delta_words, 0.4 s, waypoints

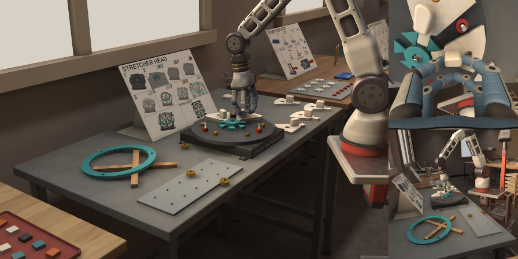R 185 490 1553, 14 99 -9, 61 -2 79, 27, tips 18 -21 147, 18 22 147, -18 6 142, -18 -6 142. Base. Camera 584, -1 34 94, 100 2 0

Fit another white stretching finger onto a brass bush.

R down 4 tipaway 0 close 1t500499500i500501500m500501500r500499500 B500500500
